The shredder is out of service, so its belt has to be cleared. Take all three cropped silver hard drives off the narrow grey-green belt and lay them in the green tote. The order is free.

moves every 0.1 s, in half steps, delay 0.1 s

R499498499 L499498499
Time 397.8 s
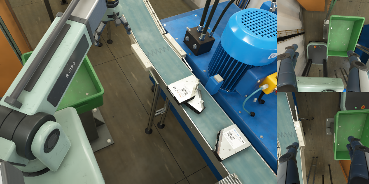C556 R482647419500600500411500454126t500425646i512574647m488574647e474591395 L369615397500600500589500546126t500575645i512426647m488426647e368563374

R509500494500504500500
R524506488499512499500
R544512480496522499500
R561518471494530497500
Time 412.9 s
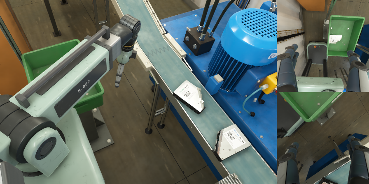C556 R498677397488599503523500597126t500425646i512574647m488574647e491615374 L369615397500600500589500546126t500575645i512426647m488426647e368563374

R638498476496534490500
R638498476496534490500
R638498478497534491500
R639498480497534491500
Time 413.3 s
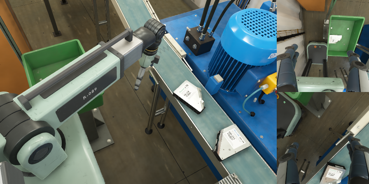C556 R522677393493600503542500591126t500425646i512574647m488574647e509615373 L369615397500600500589500546126t500575645i512426647m488426647e368563374

R639500483496532493500
R639500485496530493500
R635500487496528493500
R626498489496524493500
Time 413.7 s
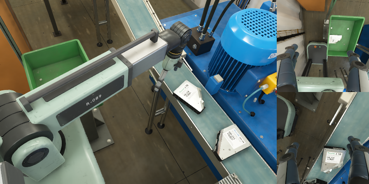C556 R545677391497600501558501582126t500425646i512574647m488574647e528615373 L369615397500600500589500546126t500575645i512426647m488426647e368563374

R609498492497520494500
R586498494499516496500
R557498495499510496500
R530496496
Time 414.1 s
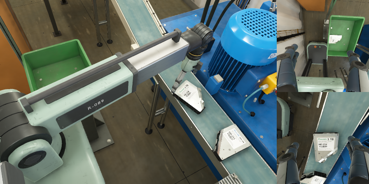C556 R562677390499600500566501575126t500425646i512574647m488574647e542615374 L369615397500600500589500546126t500575645i512426647m488426647e368563374

R510496499499502499500
hold
hold
hold
hold
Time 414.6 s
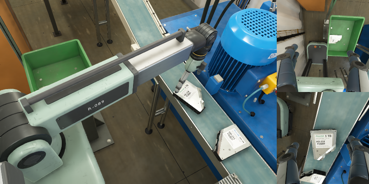C556 R563677389500600499567501575126t500425646i512574647m488574647e543615375 L369615397500600500589500546126t500575645i512426647m488426647e368563374

hold
hold
R497496500
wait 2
R509510492t500503501i500497501m500497501
R519524482501502499500t500515505i500488504m500488504
R529542475t500505502i500496501m500496501
R532552472t500516504i500487503m500487503
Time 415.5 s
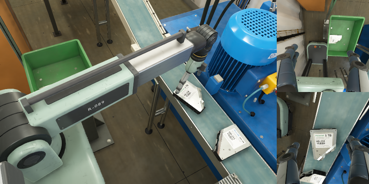C556 R565680388500600500567500574119t500432648i512568649m488568649e545618373 L369615397500600500589500546126t500575645i512426647m488426647e368563374

R529556475t500527503i500480503m500479503
R522554479500502500500t500496496i500502497m500501497
R512548486t500488495i500509496m500509496
R507544490t500491497i500506498m500506498
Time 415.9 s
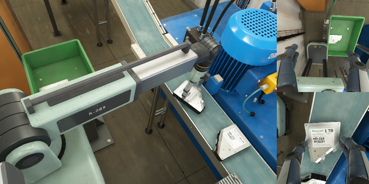C556 R570689384500600500568500574097t500444650i512558650m488558650e549626370 L369615397500600500589500546126t500575645i512426647m488426647e368563374

R503536494t500498497i500502498m500501498
R500528497t500512499i500492499m500491499
R499516499t500511498i500492498m500492498
Ri500491499m500490499
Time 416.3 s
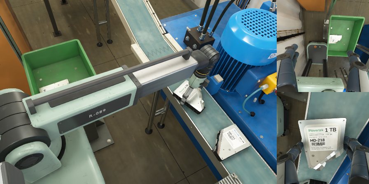C556 R570696383500600500568500574100t500442646i512560647m488559647e550631369 L369615397500600500589500546126t500575645i512426647m488426647e368563374

Rt500502501i500498501m500496501
Rt500516502i500487502m500485502
Rt500531500i500476502m500475502
Rt500535498i500473501m500471501
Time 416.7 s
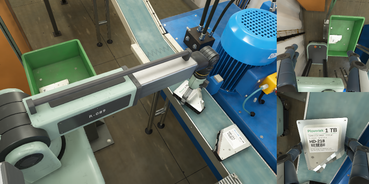C556 R571696383500600500568500574096t500444646i512558647m488557647e550631369 L369615397500600500589500546126t500575645i512426647m488426647e368563374

Rt500537495i500471499m500469499
hold
R497490500
R497474500
R496450501
R490424504501498499500
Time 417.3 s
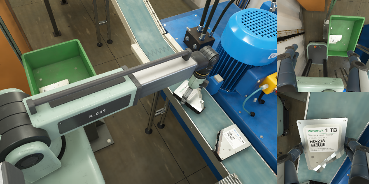C556 R570695383500600500568500574095t500445646i512557647m488557647e549629369 L369615397500600500589500546126t500575645i512426647m488426647e368563374

R467410512500494500500
R437412522500488500500
R408426531500480500500
R385446539500476500500
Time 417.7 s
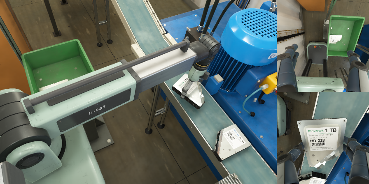C556 R564682385500600500564500576095t500445646i512557647m488557647e541618371 L369615397500600500589500546126t500575645i512426647m488426647e368563374

R375466543500474500500
R371484544500472500500
R371492544500472500500
R369494546500470500500
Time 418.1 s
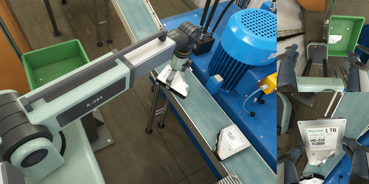C556 R544677393501600500552499586095t500445646i512557647m488557647e522615376 L369615397500600500589500546126t500575645i512426647m488426647e368563374

R369494546499470501500
R369496546500470503500
R368498544500468503500
R368498544501468501500
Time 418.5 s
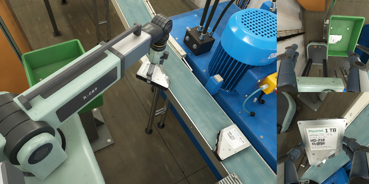C556 R522677401500600500536500593095t500445646i512557647m488557647e504615381 L369615397500600500589500546126t500575645i512426647m488426647e368563374

R368496544500468500500
R371496544500468500500
R371496544500468500500
R369496546500466500500
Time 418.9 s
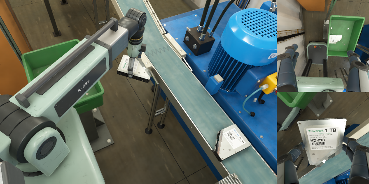C556 R500677408500600500518500598095t500445646i512557647m488557647e485615387 L369615397500600500589500546126t500575645i512426647m488426647e368563374

R369496546501466501500
R369496546501466501500
R369498543501468501500
R369498543500468500500
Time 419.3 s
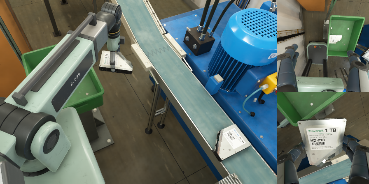C556 R478678416500600500498500600095t500445646i512557647m488557647e468615393 L369615397500600500589500546126t500575645i512426647m488426647e368563374

R371498544499470501500
R369500546499470501500
R369504546501470501500
R368508544501470501500
